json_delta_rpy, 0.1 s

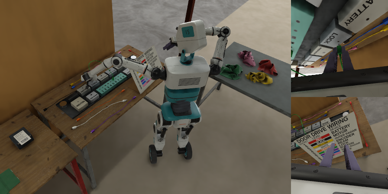R 375 82 363, 40 49 -78, 34 -86 -37, 31. L 352 763 86, 70 -4 -71, 6 100 0, 14. Base. Camera -1269 583 1496, 68 -14 -72, -16 -99 5

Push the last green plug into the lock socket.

{"left": {"position": {"x": 0.3, "y": -0.6, "z": -1.5}, "grip": 0.00}}
